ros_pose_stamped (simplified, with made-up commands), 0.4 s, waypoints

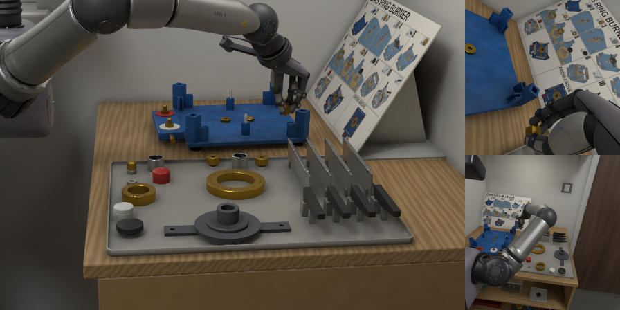R 582 -120 104, 0 0 -100, 81 58 -1, 7, tips 13 29 104, 20 50 105, 5 48 105, -9 36 47. Base. Camera 290 -1520 549, 12 93 -36, 99 -13 2
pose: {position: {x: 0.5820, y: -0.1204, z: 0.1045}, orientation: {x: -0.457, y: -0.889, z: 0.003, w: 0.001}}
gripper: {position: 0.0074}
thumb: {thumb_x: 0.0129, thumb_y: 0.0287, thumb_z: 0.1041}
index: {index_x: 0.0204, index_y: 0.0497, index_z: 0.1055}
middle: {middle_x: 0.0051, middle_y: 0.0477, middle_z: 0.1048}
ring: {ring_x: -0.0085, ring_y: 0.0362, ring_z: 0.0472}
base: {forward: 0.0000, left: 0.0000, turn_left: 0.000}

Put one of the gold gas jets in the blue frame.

pose: {position: {x: 0.5817, y: -0.1202, z: 0.0582}, orientation: {x: -0.457, y: -0.889, z: 0.003, w: 0.001}}
gripper: {position: 0.0000}
thumb: {thumb_x: 0.0149, thumb_y: 0.0447, thumb_z: 0.0983}
index: {index_x: 0.0181, index_y: 0.0393, index_z: 0.1015}
middle: {middle_x: 0.0049, middle_y: 0.0418, middle_z: 0.1017}
ring: {ring_x: -0.0085, ring_y: 0.0355, ring_z: 0.0474}
base: {forward: 0.0001, left: 0.0000, turn_left: 0.000}
